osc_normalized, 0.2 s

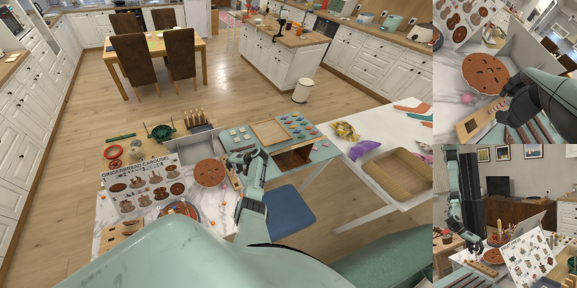R 495 445 122, 0 0 -100, -24 97 0, 34, tips 20 29 148, 31 83 149, 8 83 149, -14 49 79. Base. Head 54 50. Camera 76 62 1038, 38 52 -77, 81 -59 0

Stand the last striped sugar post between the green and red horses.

[0.000, 0.000, 0.000, 0.000, 0.000, 0.000, 0.50, -0.001, 0.025, 0.000, 0.000, -0.019, 0.000, 0.000, -0.020, 0.001, 0.000, 0.000, 0.000, 0.000, 0.000, 0.000, 0.000, 0.000]
